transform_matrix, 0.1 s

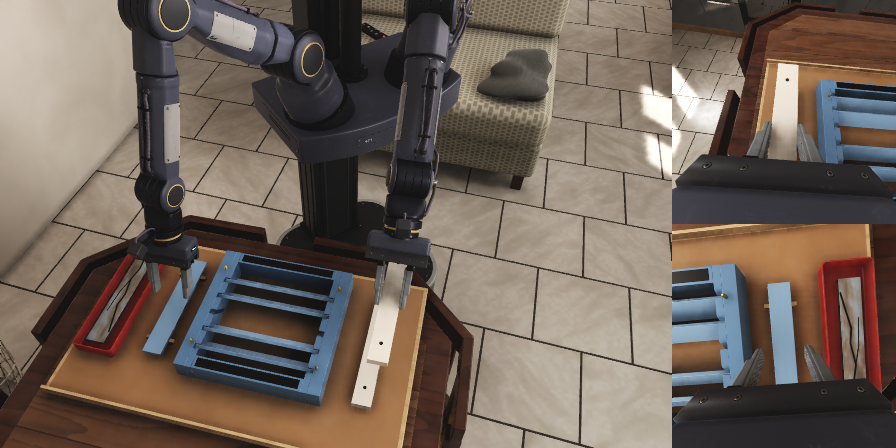R 265 -612 829, 22 -22 -95, -70 -71 0, 58. L 556 -281 897, 47 -46 -75, -70 -71 0, 35. Base. Camera 1010 -652 1749, -58 33 -74, 51 86 -2
right matrix: 0.677 -0.703 0.220 0.265 -0.668 -0.712 -0.218 -0.612 0.309 0.000 -0.951 0.829; gripper: 0.058
left matrix: 0.531 -0.702 0.474 0.556 -0.526 -0.712 -0.465 -0.281 0.664 -0.003 -0.748 0.897; gripper: 0.035
base: 0.000 0.000 0.000

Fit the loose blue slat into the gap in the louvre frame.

right matrix: 0.677 -0.703 0.220 0.265 -0.668 -0.711 -0.218 -0.612 0.309 0.000 -0.951 0.821
left matrix: 0.531 -0.702 0.474 0.556 -0.526 -0.712 -0.465 -0.281 0.664 -0.002 -0.748 0.897; gripper: 0.025
